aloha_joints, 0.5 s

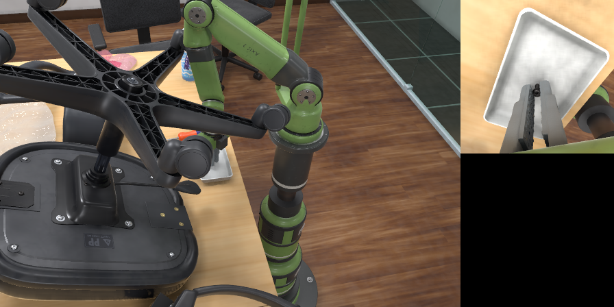R joints 19 51 141 2 -14 -144, 230 -80 11, 0 1 -100, -76 -65 -1, 11. Camera 390 830 957, -16 -70 -70, -98 20 3
[0.338, 0.892, 2.464, 0.035, -0.249, -2.522, 0.10]

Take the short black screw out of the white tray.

[0.320, 0.730, 2.494, -0.007, -0.130, -2.524, 0.00]
